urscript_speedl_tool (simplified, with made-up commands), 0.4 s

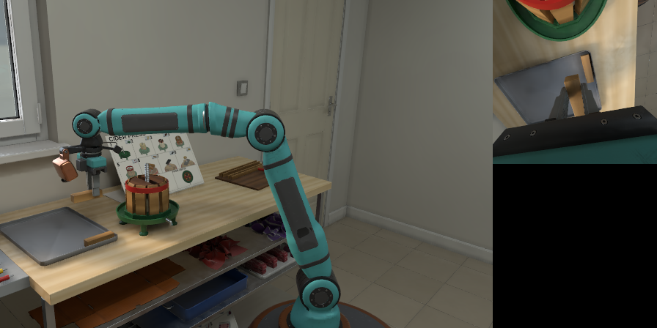R -480 500 1328, 0 100 -1, 71 0 -70, 24. Base. Camera 671, 1 28 96, 100 -4 0

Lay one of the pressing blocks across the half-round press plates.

speedl(in_tool([0.256, -0.062, -0.103, 0.01, 0.00, -0.04]), a=5)
rq_move(255)
set_base([0.000, 0.000, 0.000])
